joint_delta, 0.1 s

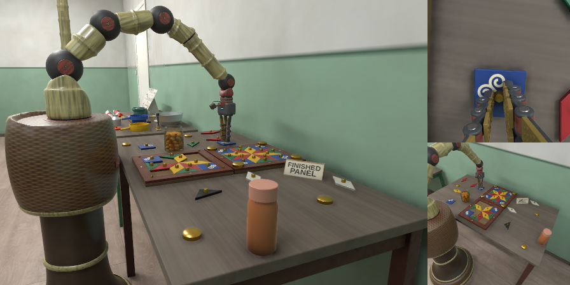R joints -25 45 25 64 0 45 -5, 679 299 39, 0 0 -100, -50 87 0, 12. Torso joints 312. Base. Camera 524 -1207 371, 6 97 -23, 100 -6 0

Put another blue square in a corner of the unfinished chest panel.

R505459501528500513495488 B500500500
